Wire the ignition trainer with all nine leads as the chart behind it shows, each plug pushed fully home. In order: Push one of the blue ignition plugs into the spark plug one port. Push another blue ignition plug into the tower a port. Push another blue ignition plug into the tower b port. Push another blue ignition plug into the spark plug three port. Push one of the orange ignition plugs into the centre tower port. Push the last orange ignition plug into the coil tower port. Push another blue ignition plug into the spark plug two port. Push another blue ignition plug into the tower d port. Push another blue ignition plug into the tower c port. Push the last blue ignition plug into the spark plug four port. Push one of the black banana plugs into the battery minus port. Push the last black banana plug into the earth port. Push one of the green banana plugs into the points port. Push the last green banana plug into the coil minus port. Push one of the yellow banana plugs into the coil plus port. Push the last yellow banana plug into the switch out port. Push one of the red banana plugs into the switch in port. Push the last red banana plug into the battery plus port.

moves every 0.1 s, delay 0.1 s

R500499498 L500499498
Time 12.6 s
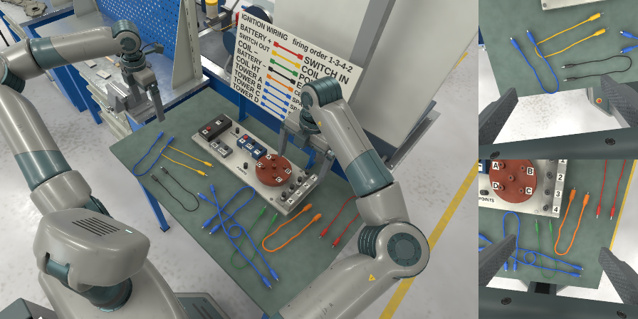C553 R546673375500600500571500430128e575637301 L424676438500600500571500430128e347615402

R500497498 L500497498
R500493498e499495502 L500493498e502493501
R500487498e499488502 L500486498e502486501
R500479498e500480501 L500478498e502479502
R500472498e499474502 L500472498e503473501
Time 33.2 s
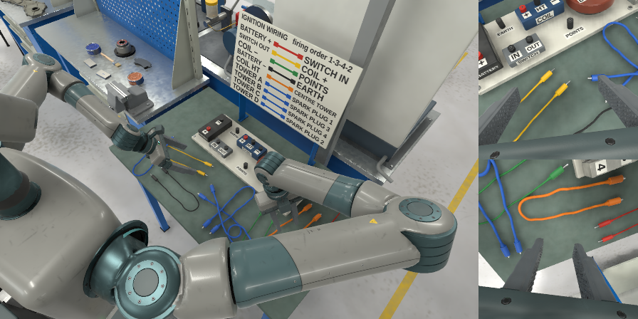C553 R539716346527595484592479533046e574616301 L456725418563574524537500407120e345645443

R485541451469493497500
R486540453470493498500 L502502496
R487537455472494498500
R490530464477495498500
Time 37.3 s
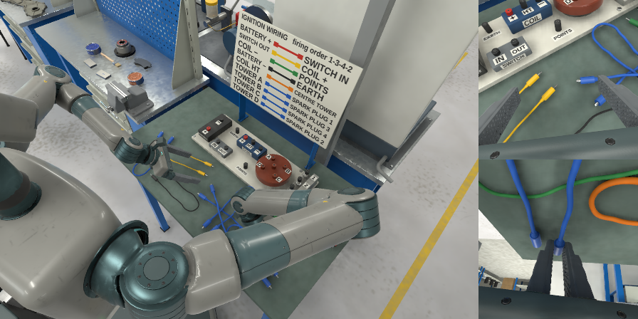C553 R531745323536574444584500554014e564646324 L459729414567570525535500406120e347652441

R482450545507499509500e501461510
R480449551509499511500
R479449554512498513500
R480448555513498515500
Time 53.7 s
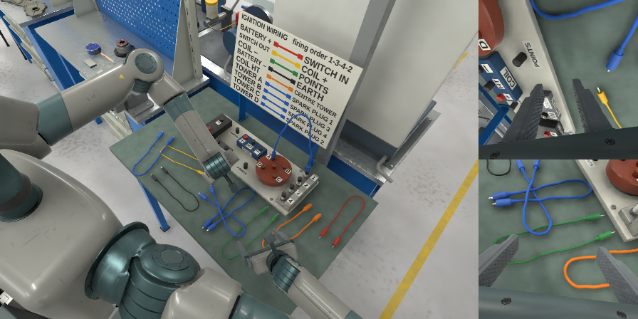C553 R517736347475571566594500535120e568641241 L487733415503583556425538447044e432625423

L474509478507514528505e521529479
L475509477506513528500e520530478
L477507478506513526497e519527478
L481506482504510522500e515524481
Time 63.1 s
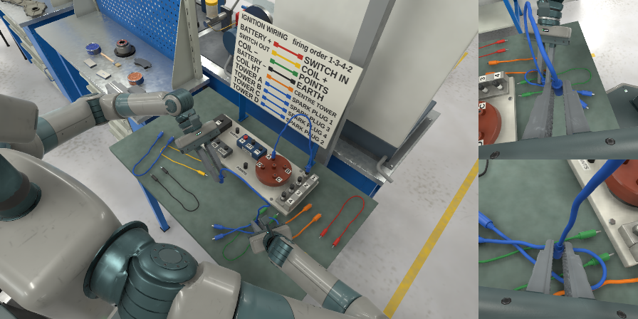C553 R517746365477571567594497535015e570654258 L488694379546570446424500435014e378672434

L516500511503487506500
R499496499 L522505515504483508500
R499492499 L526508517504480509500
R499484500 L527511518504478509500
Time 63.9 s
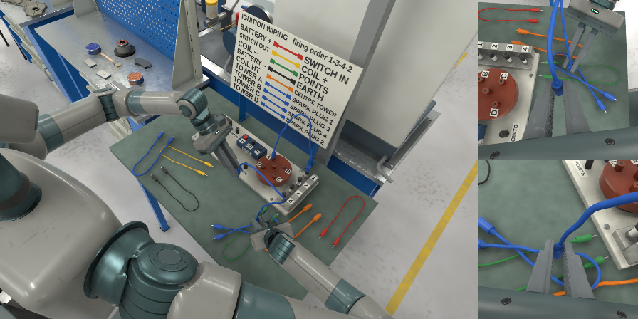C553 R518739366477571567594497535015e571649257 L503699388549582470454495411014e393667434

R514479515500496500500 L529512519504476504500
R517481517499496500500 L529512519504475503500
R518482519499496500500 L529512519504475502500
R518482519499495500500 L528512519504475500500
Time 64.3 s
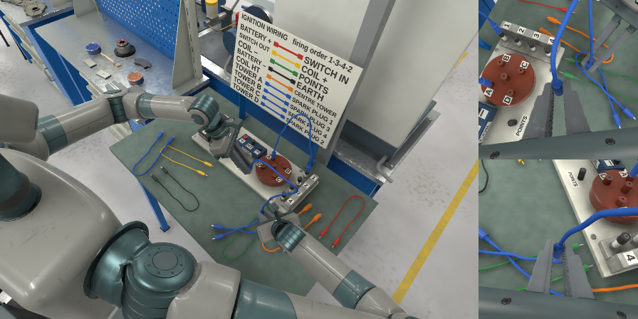C553 R522733370474571566592498539015e572644259 L511703394550585485476497403014e400667431

R518482519500495500500 L528513519504476500500
R519481519500496500500e507470523 L528512519505476498500
R519481519500496500500e506473523 L529512519505476498500e529505483
R520481520499496500500e504479520 L528512518504475496500
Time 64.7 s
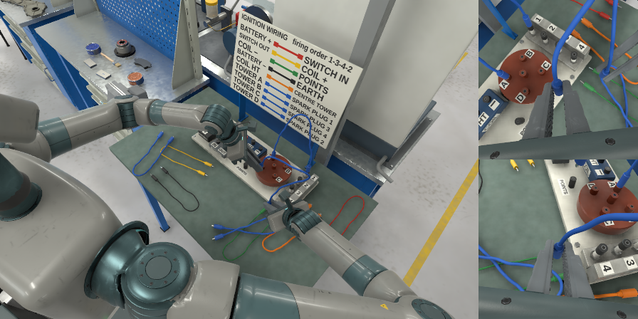C553 R528728376470571564590498544015e574636265 L521707400551586502503501400014e408669427

R519482519499496500500e503485515 L528512518504476495500
R519484520500496500500e501496513 L528512519504476494500
R518485520500496500500 L527512520504476493500
R519488520500495500500 L526512521504477492500
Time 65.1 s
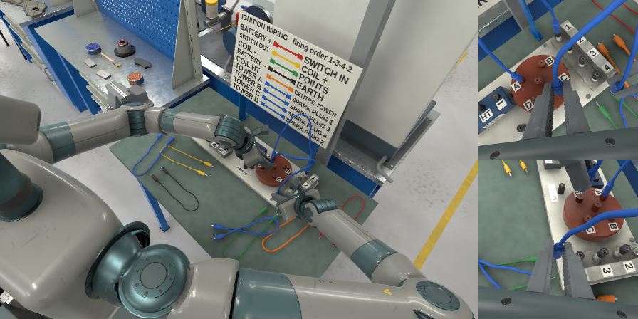C553 R536722383467572562588499548015e576630271 L532712407552583522533504406014e419672419

R520492521500495500500 L525513522504477491500
R520494522501495500500 L524513524504477490500
R520495523501495500500 L524513524504478490500
R520496521501496501500 L521514522504480490500
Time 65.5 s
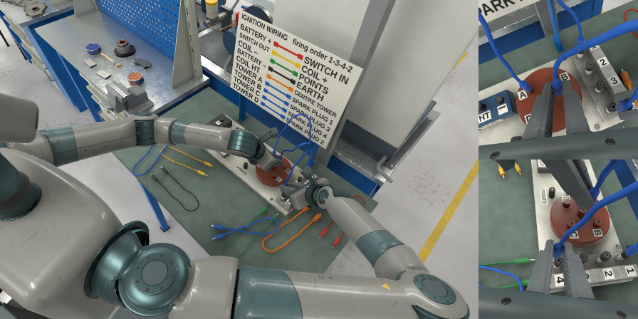C553 R543720390463572560585499553015e576633275 L541716414552577538556503417014e425676411

R519497520500496501500 L517515519504483491500
R516500517500497501500 L511514513503488493500
R512503513500497500500 L506513508502493495500
R506505508 L502508504
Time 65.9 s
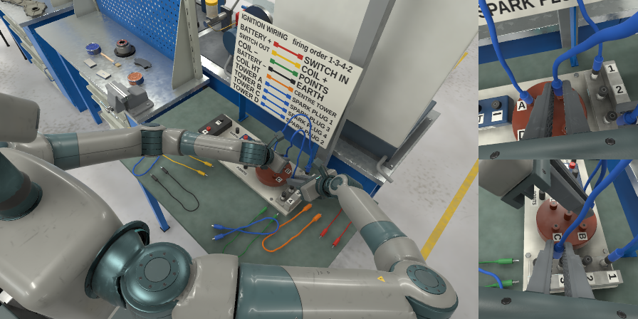C553 R549720396460571558583500556015e576635279 L546721419550571549569501428014e429679405

R502506503
hold
hold
hold
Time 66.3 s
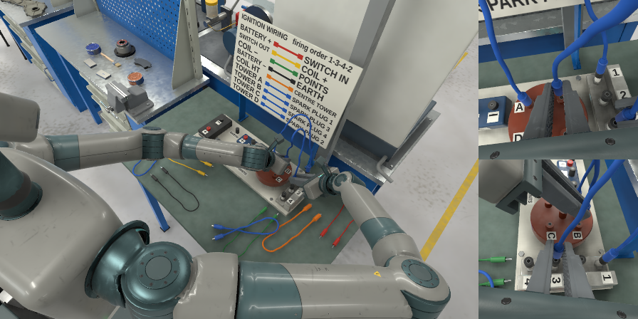C553 R551722398459571557582500558015e575638281 L547723421551570551571500430014e429681403

R499499500
R499499500
hold
L499499500
R498501500e500501504 L499501500
R498503500e500501506 L499503500
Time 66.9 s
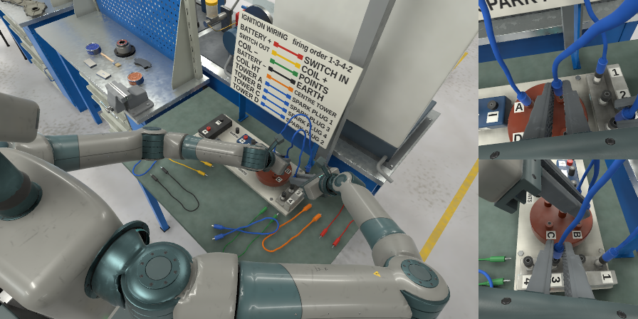C553 R551722398459571558582500558015e575638281 L547723421551570551571500430014e429681403

R498505500 L499506499
R498506500499500499500 L499507499e502500498
R498508500 L499508499
R499508500 L499508500
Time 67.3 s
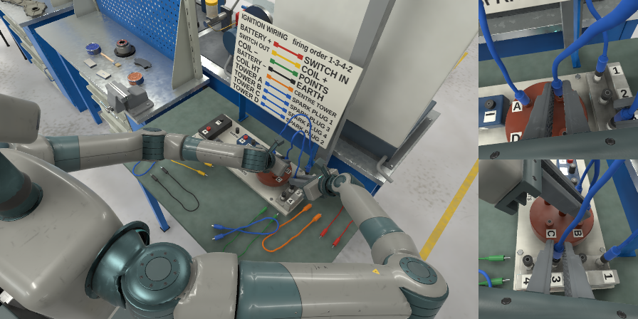C553 R551724398460571557582500558015e575638282 L547725420551570551571500430014e430681403

R499508499 L499508500
R499506499 L498507499
R498504499 L498504499
hold
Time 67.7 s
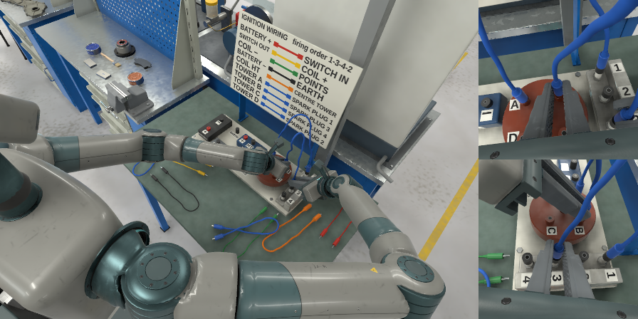C553 R551726398460572557582500558014e575639283 L548728420551569551571500430014e429682402

R499502500500500500500
hold
hold
hold
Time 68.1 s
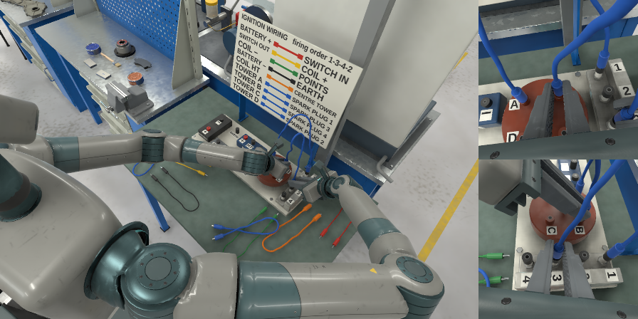C553 R551727398459571557582500558014e575640283 L547728420551569551571500430014e429682402

R499504500 L499504500
R499507500 L499507500
R499511500 L499511500
R499513500 L499513500
R499513500 L499513500
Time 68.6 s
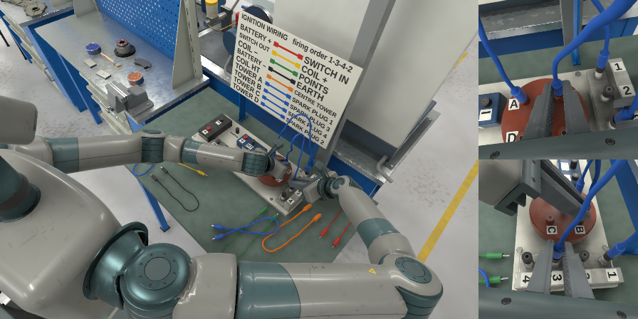C553 R551728398459571557582500558014e575641284 L547729420551568552571500430014e429683401

hold
R499507500 L499507500
R499505500 L499504500
R499502500 L499501500
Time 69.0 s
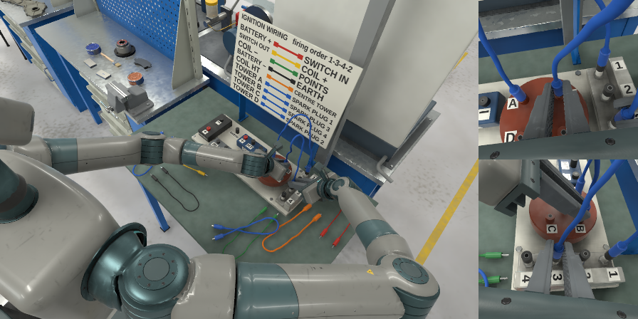C553 R551728398459571558582500558014e575642284 L547730420551568552571500430014e429683401

R499499500 L499499500
R499498500 L498498500
hold
hold
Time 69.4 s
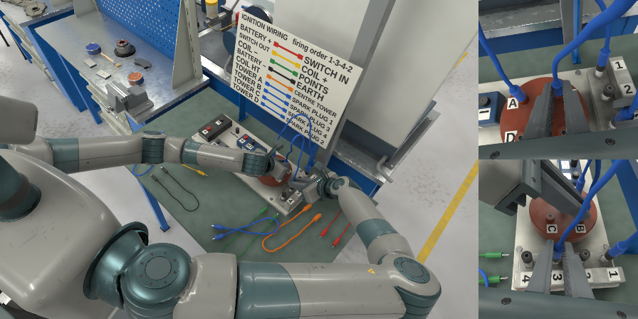C553 R551728398459571557582500558015e575641284 L548730420551569551571500430014e429683401

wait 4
L498497500
hold
hold
R499498500500500500515 L498497500500500500515
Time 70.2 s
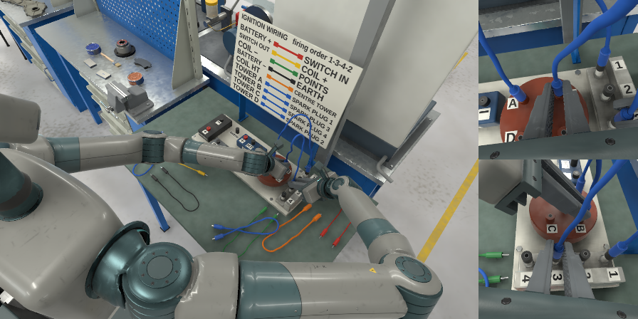C553 R551728398459572557582500558014e575641284 L548730420551570551571500430014e429683402

R499498500500500500512 L498497500500500499512
hold
hold
hold
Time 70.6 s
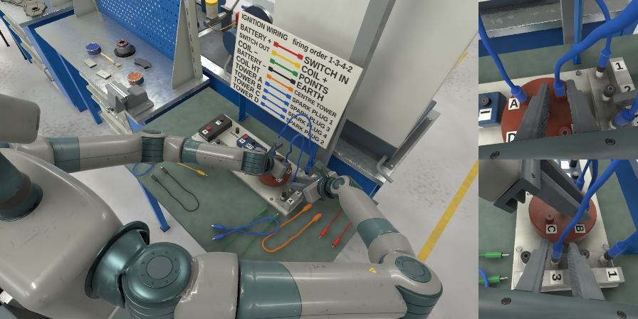C553 R551728398459572557582501558029e575641284 L547729421551569551571499430026e429683402

hold
R498499499
hold
hold
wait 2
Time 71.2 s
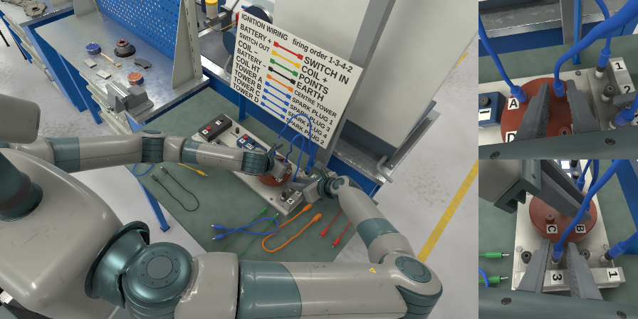C553 R551728398459572557582501558026e575641284 L547729421551569551571499430026e429683402

L499500499
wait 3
R500495497 L497496497500500501500
R502491494501500499500 L494492494
R507483488 L489484489e499496505
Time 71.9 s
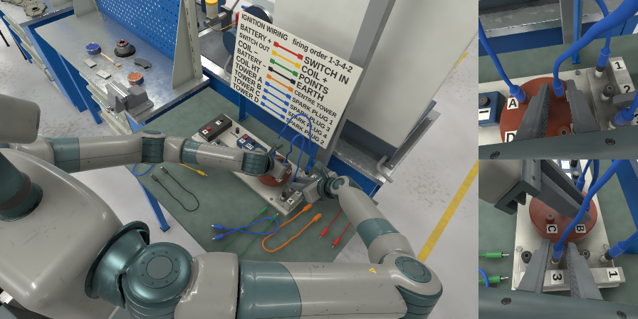C553 R551728398459572557582501558026e575641283 L547730420551570551571499430026e429683402

R511478481 L483479484e495497508
R517477474500500499500 L476477477e491501508
R521480468500499497500 L469480470e487506507
R522488468501496493500 L460487463500501501500e481513505
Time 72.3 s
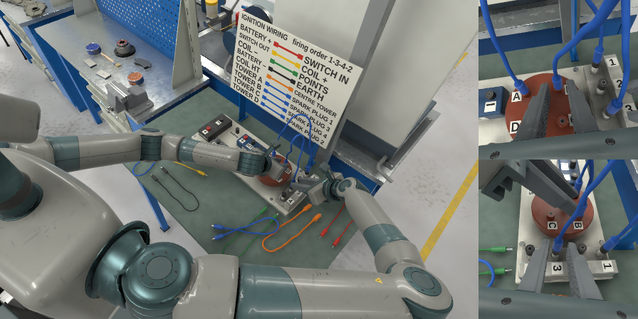C553 R555723393460572557582499558026e575638277 L543724416551570551571500429026e427683404

R520496471503493487500 L452494457500502501500e476518505
R515503479504490481500 L444502459499507502500e465519511
R511507487505488476500 L438507463499513503530e454518518
R508508492504487473500e501490498 L433513469498519504500e441514526
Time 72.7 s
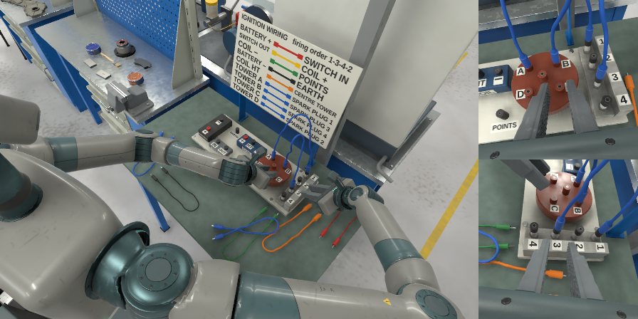C553 R562721383465575557577488562026e575635268 L530721403552570549569500427026e419688407

R507508495504486471500 L430516473498524504540e431509530
R506508495503485471500 L428518476497526504540e424504532
R506508494502485471500 L428518476498528503540e419499531
R506508494501484471500 L428518476498528501523e415495528
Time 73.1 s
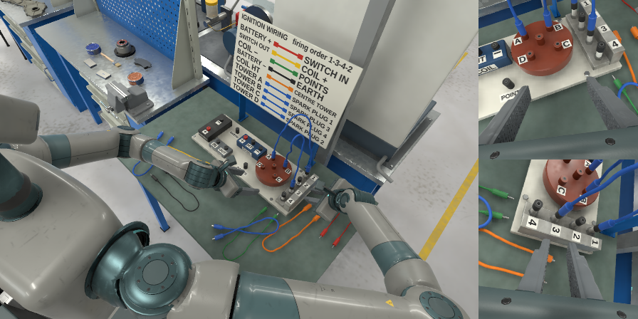C553 R565724381480581556560465572026e575632267 L509726395559573535550501414097e398692416

R506508494501484471500 L428518476499528500500e413490524
R506508495500484471500 L430518477499527498500e412487520
R506508495499484471506 L434517478500526497500e416484515
R507508496498484472500 L445514481500522497500e431484510
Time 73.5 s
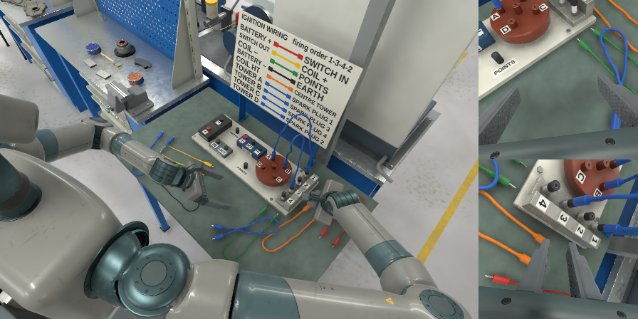C553 R567727379497584554532449580026e575631267 L487732388566573516522501403120e372690424

R507508496497484472511 L459509486500516497500e449486506
R508508495496485472500 L475505491500510498500
R507508495495485472503
R507508495494485472500
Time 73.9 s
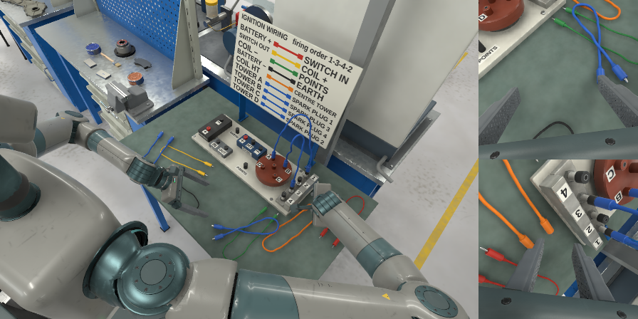C553 R569730378513584552501447585044e575633269 L472736383570571502503501400120e353686426

R506508495493484472500
R506508495492485472500
R506508495491485472500
R506508495490485472500
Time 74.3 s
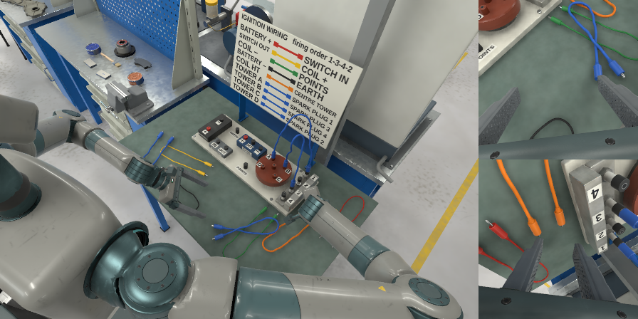C553 R572733376530581550471458586047e575635273 L471736383570571501501501400120e351685427

R506507495489485473500
R506507495489486474500
R506507495489488475500
R504505496491490479500
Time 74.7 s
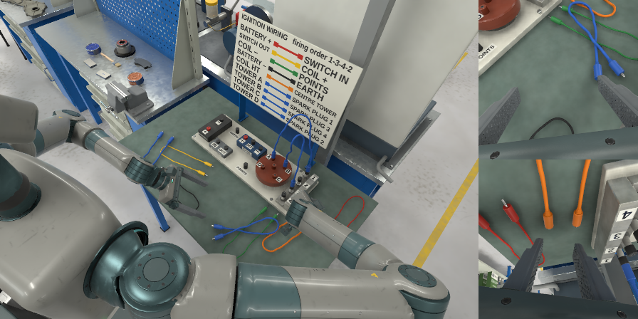C553 R574736374547575547445483582047e575639281 L471736383570571501501500400120e351685427

R503503497493493485500
R501501498496496491500
hold
hold
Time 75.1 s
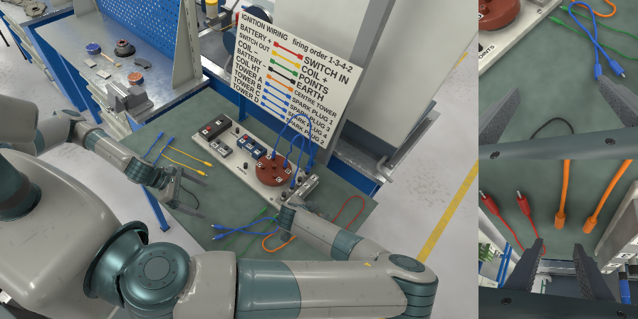C553 R576738374555570545438499578047e575641284 L471736383570571501501500400120e351685427

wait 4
L499500500
hold
hold
R499502499499500500494
R499506499499500500484e500500506
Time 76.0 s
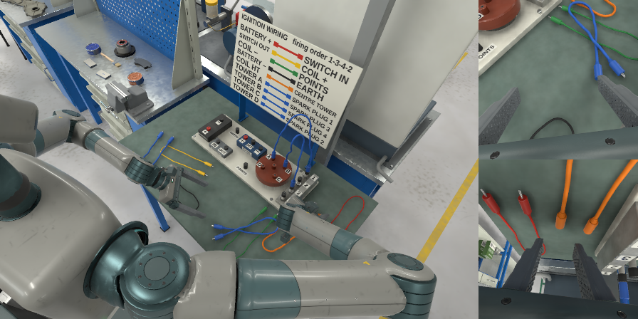C553 R576738374556570545437500578047e575641285 L471736383570571501501500400120e351685427

R499512499e499504508
R499516499499500501500e498507509
R499520498e498508509
R498521498
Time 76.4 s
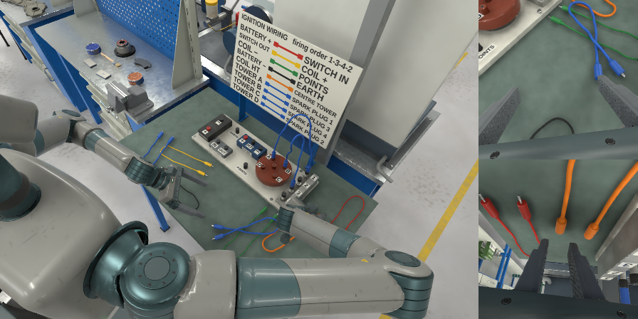C553 R576742373555571544437500578031e574643287 L471736383570571501501500400120e351685427

R499519499
R498516499500499500503
R499511499
R498507500
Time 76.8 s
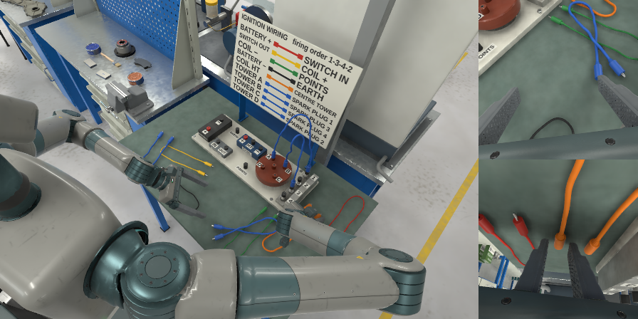C553 R576748373555571544437500578031e574645289 L471736383570571501501500400120e351685427

R499503500500500500495
R499501500
hold
R499500500500500500472
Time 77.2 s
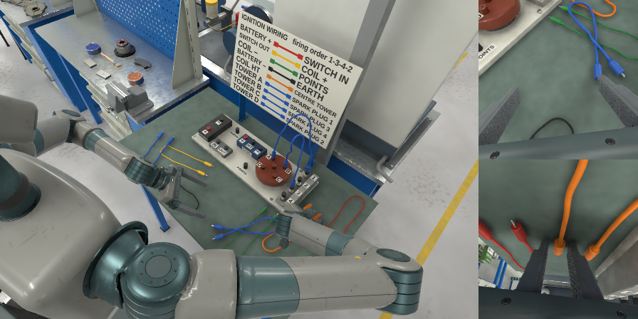C553 R576750373555571544437500578029e574646289 L471736383570571501501501400120e351685427

hold
hold
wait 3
R499493500
R500484499
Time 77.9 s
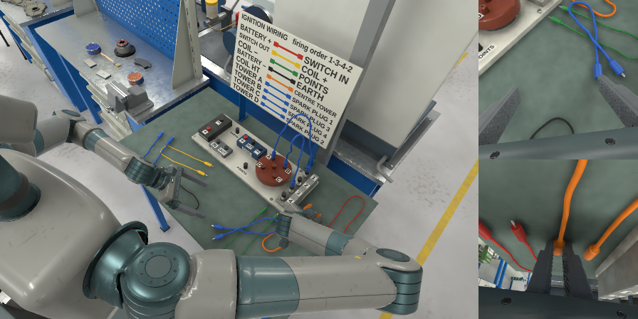C553 R576750373555571544437500578014e574646289 L471736383570571501501500400120e351685427

R501466499500501501500
R502450498501501503500
R504433497502502505500
R507422495503504508500e506456458
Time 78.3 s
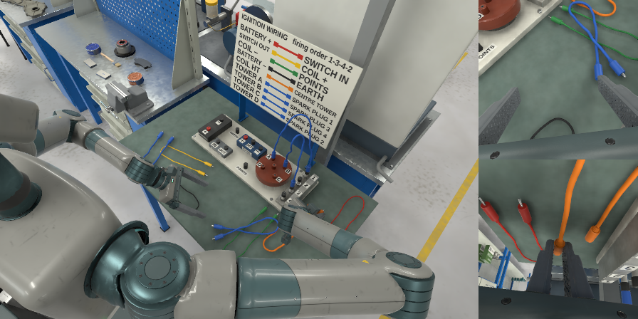C553 R577737373553572544438498578014e575639282 L471736383570571501501500400120e351685427

R510414493505505512500e502455451
R513410491505507516500
R515408490506508519500
R515405489507509521500
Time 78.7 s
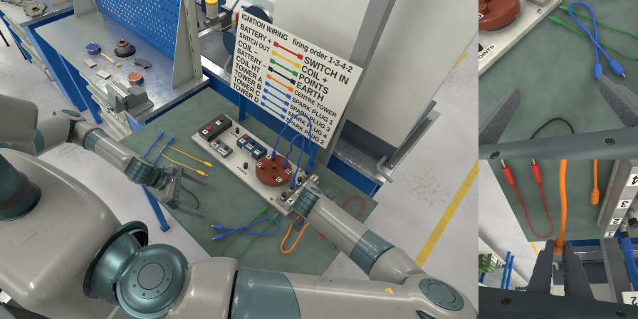C553 R580713371547576544444487581014e576628270 L471736383570571501501500400120e351685427

R514402489507510523500
R513401488506510523500
R510402485505511523500
R505405481505511524500
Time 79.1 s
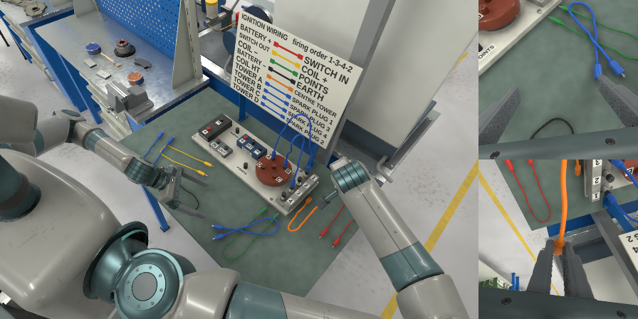C553 R586683367532583546458469585014e573620253 L471736383570571501501500400120e351685427

R500411476504511524500
R494419470503511524500
R488436464502511524500
R482454458502511524500
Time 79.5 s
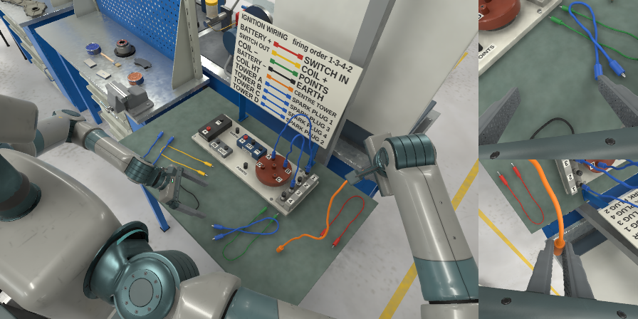C553 R586653358514587547482455588014e570616244 L471736383570571501501500400120e351685427

R477477452501512524500
R471495448500512524500
R463508451499512524500
R455514460498512524500e485522469
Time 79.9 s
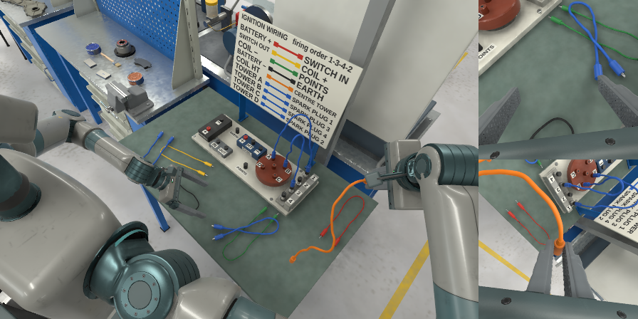C553 R578648343498588548505452588014e565622233 L471736383570571501501500400120e351685427

R444518485497511524500
R435520510497511524500
R429521528496511524500
R426521535496511524500
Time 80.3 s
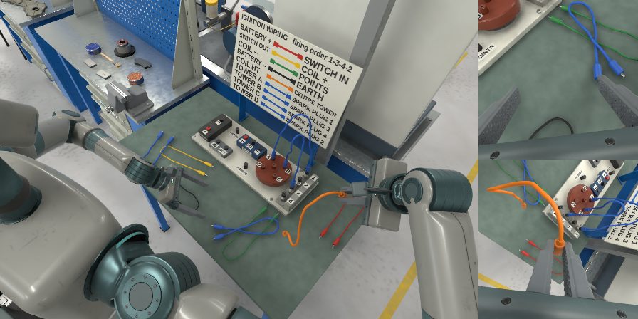C553 R562653341483586548525457587014e563625229 L471736383570571501501501400120e351686427

R427521534495511524500e511488525
R429522531495511524500e510488526
R434528527494511524500e509490525
R438536524494511524500e510495524
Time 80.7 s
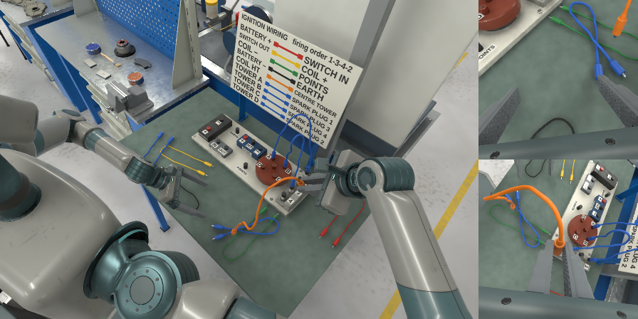C553 R540660352467582547545470584014e567621236 L471736383570571501501501400120e351685427

R445548521494510523500e509499524
R451558517494509521500e508500525
R459562513494508518500e509504525
R466559510495507514500
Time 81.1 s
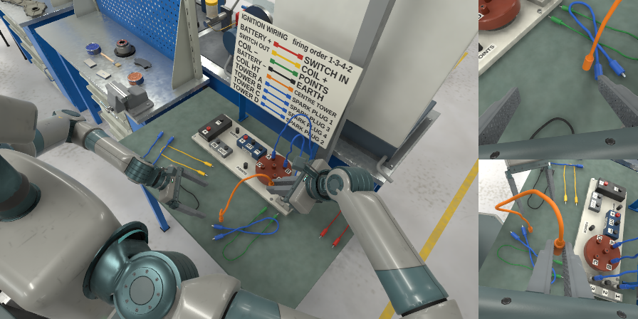C553 R521678360451574545560490580014e570620246 L471736383570571501501501400120e351685427

R474547507496505510500
R482534505497504507500
R489520502
hold
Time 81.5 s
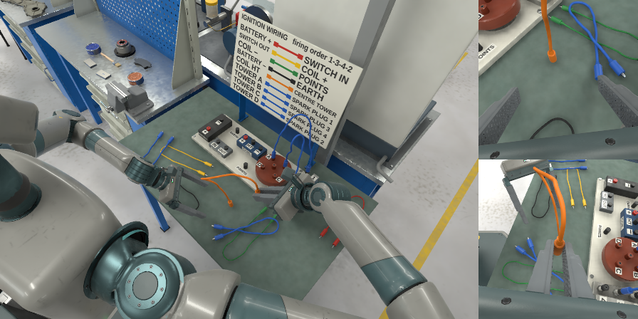C553 R515690362446571545564499577014e572622251 L471736383570571501501500400120e351685427

hold
hold
hold
R498499500
